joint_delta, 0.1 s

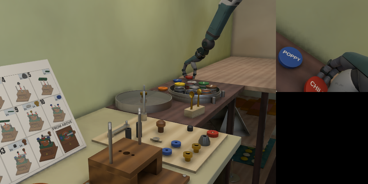R joints 19 75 78 -10 0, 674 -201 891, 0 0 -100, 94 -33 0, 46, tips 15 17 124, 24 78 125, 6 77 125. Torso joints 864. Base. Camera 160 1484 1250, 45 -86 -26, -89 -46 -1

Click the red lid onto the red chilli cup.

R463450588462501485t501522495i499486498m500487497 B500500500
